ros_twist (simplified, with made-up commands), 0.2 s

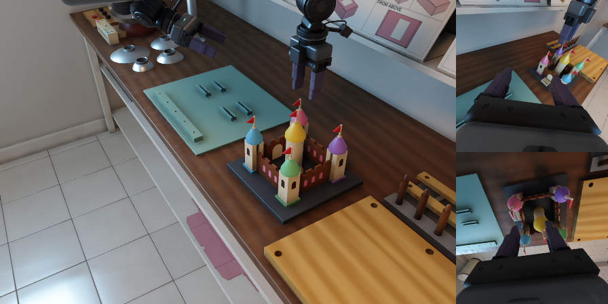R 386 34 242, -2 -1 -100, 37 -93 0, 52. L 203 274 274, 83 -39 -40, -43 -90 0, 80. Base. Camera 67 -816 748, 11 78 -61, 98 -17 -4

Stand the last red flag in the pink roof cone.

right_twist: {linear: {x: -0.009, y: -0.151, z: 0.049}, angular: {x: 0.05, y: 0.00, z: 0.00}}
right_gripper: {position: 0.080}
left_twist: {linear: {x: -0.036, y: 0.061, z: 0.016}, angular: {x: 0.00, y: 0.00, z: 0.00}}
left_gripper: {position: 0.080}
cmd_vel: {linear: {x: 0.000, y: 0.000}, angular: {z: 0.00}}
